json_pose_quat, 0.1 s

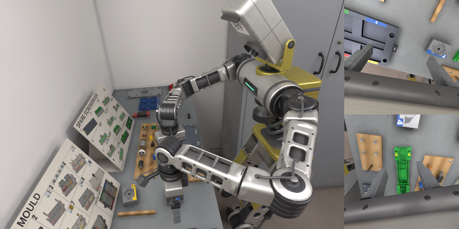R 438 47 123, 0 0 -100, 97 24 0, 59. L 465 297 153, 0 0 -100, 0 -100 0, 110. Base. Camera 496 765 758, -8 -85 -52, -99 14 -7
{"right": {"position": [0.438, 0.047, 0.123], "rotation": [0.001, 0.617, 0.787, 0.000], "gripper": 0.059}, "left": {"position": [0.465, 0.297, 0.153], "rotation": [0.000, 1.000, 0.000, 0.000], "gripper": 0.110}, "base": [0.000, 0.000, 0.000]}

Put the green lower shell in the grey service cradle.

{"right": {"position": [0.439, 0.036, 0.117], "rotation": [0.001, 0.627, 0.779, 0.000]}}
